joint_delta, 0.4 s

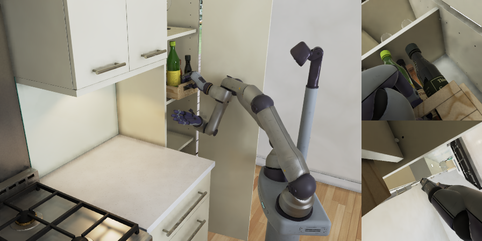R joints 22 36 122 -86 -108 164, 493 -229 247, -17 42 89, 72 67 -18, 34, tips 61 114 82, 34 159 105, 5 170 111, -22 161 106. L joints -61 53 57 52 -33 -63, 534 -367 330, 76 -51 -42, -35 22 -91, 0, tips 16 -41 136, 22 -49 136, 6 -47 133, -11 -47 130. Camera 475 1464 881, 4 -92 -39, -100 -5 1

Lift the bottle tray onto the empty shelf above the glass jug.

R500500500500500500499i500500500r500500500 L506507470532521460500t507464483i498520489m500503498r500499501
